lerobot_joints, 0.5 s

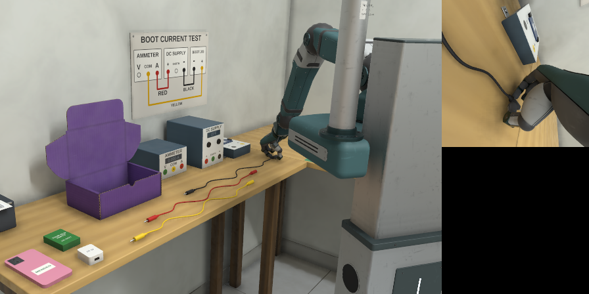R joints 3 73 78 -15 -38, 733 -50 0, 18 -38 -91, 90 43 0, 5, tips 17 28 106, 19 53 108, 6 43 74. Torso joints 739. Base. Camera -821 677 544, 91 -30 -28, -30 -95 3
{"j1.pos": 3.5, "j2.pos": 72.9, "j3.pos": 78.1, "j4.pos": -14.7, "j5.pos": -37.7, "grip.pos": 5, "thumb_x.pos": 17.1, "thumb_y.pos": 28.5, "thumb_z.pos": 106.4, "index_x.pos": 19.0, "index_y.pos": 53.0, "index_z.pos": 107.9, "middle_x.pos": 6.2, "middle_y.pos": 43.2, "middle_z.pos": 73.9, "t1.pos": 739.4, "forward.pos": 0.0, "left.pos": 0.0, "turn_left.pos": 0.0}

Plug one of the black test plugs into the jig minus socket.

{"j1.pos": 3.5, "j2.pos": 71.2, "j3.pos": 79.7, "j4.pos": -14.5, "j5.pos": -37.7, "grip.pos": 0, "thumb_x.pos": 17.7, "thumb_y.pos": 31.8, "thumb_z.pos": 105.4, "index_x.pos": 19.0, "index_y.pos": 51.0, "index_z.pos": 106.9, "middle_x.pos": 6.3, "middle_y.pos": 43.4, "middle_z.pos": 68.8, "t1.pos": 739.3, "forward.pos": 0.0, "left.pos": 0.0, "turn_left.pos": 0.0}
